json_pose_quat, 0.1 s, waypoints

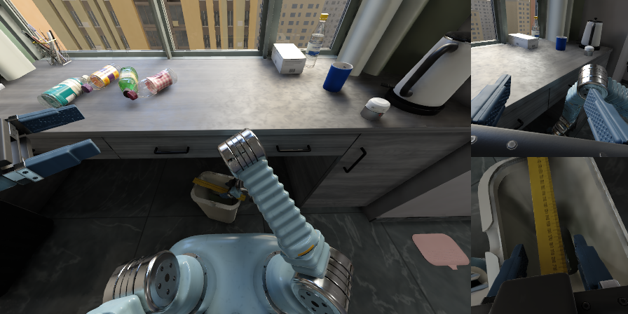R 451 43 348, 26 61 -75, 92 -39 0, 62. L 264 266 925, 63 -77 -7, -77 -62 -11, 94. Camera 48 0 1105, 64 -1 -77, -2 -100 0
{"right": {"position": [0.451, 0.043, 0.348], "rotation": [0.198, -0.778, -0.518, -0.297], "gripper": 0.062}, "left": {"position": [0.264, 0.266, 0.925], "rotation": [0.257, 0.642, -0.349, 0.632], "gripper": 0.094}}

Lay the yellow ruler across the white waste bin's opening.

{"right": {"position": [0.443, 0.048, 0.374], "rotation": [0.201, -0.777, -0.519, -0.295]}, "left": {"position": [0.264, 0.266, 0.926], "rotation": [0.256, 0.642, -0.349, 0.632]}}
